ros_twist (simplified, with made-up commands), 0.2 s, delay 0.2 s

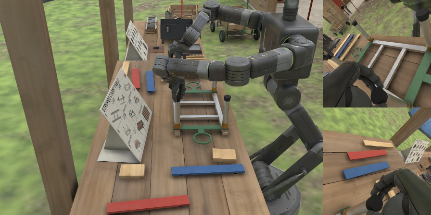R 513 -200 999, 0 -1 -100, 63 -77 0, 25, tips 16 27 125, 24 67 125, 6 67 125, -10 43 56, -22 42 51. L 524 181 998, -1 0 -100, 55 83 0, 25, tips 15 -26 124, 24 -66 125, 6 -67 125, -10 -43 56, -22 -42 51. Base. Camera 617 1492 1717, -1 -86 -51, -100 2 -1

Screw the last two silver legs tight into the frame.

right_twist: {linear: {x: -0.001, y: 0.001, z: 0.002}, angular: {x: 0.02, y: 0.03, z: 1.97}}
right_gripper: {position: 0.033}
right_thumb: {thumb_x: -0.002, thumb_y: -0.013, thumb_z: -0.005}
right_index: {index_x: 0.000, index_y: 0.014, index_z: -0.001}
right_middle: {middle_x: 0.000, middle_y: 0.013, middle_z: 0.000}
right_ring: {ring_x: 0.000, ring_y: 0.000, ring_z: 0.000}
right_little: {little_x: 0.000, little_y: 0.000, little_z: 0.000}
left_twist: {linear: {x: -0.003, y: -0.002, z: 0.001}, angular: {x: -0.02, y: 0.00, z: 1.93}}
left_gripper: {position: 0.033}
left_thumb: {thumb_x: 0.003, thumb_y: 0.011, thumb_z: 0.000}
left_index: {index_x: 0.003, index_y: -0.017, index_z: 0.000}
left_middle: {middle_x: 0.000, middle_y: -0.012, middle_z: 0.001}
left_ring: {ring_x: 0.000, ring_y: 0.000, ring_z: 0.000}
left_little: {little_x: 0.000, little_y: 0.000, little_z: 0.000}
cmd_vel: {linear: {x: 0.000, y: 0.000}, angular: {z: 0.00}}
